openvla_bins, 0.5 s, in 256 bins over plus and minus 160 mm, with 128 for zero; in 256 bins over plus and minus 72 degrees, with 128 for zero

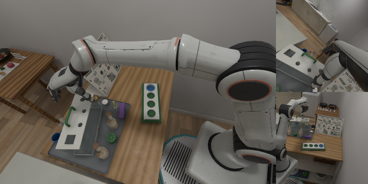R -304 33 587, -5 57 82, -100 -4 -4, 136, tips 21 -16 175, 30 149 177, 6 149 178, -18 150 173, -40 147 146. Base. Camera 791, -4 -57 -82

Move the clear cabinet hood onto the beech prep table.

119 195 160 128 128 128 255 128 128 128 128 128 128 128 128 128 128 128 128 128 128 128 128 128 128
